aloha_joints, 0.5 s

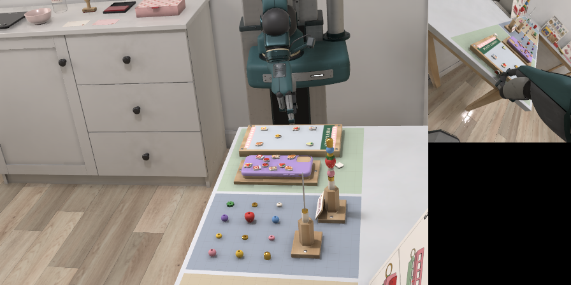R joints -1 -3 146 6 7, 416 25 17, -11 7 -99, 99 -8 -12, 0, tips 32 79 94, 29 110 121, 6 40 64. Torso joints 472. Camera 1908 85 733, -87 -16 -46, -11 99 -12
[-0.015, -0.045, 2.541, 0.112, 0.123, 0.00, 0.032, 0.079, 0.094, 0.029, 0.110, 0.121, 0.006, 0.040, 0.064, 0.472]

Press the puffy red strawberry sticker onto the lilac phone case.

[-0.053, -0.040, 2.542, 0.095, 0.168, 0.00, 0.032, 0.078, 0.094, 0.029, 0.110, 0.121, 0.006, 0.040, 0.064, 0.472]
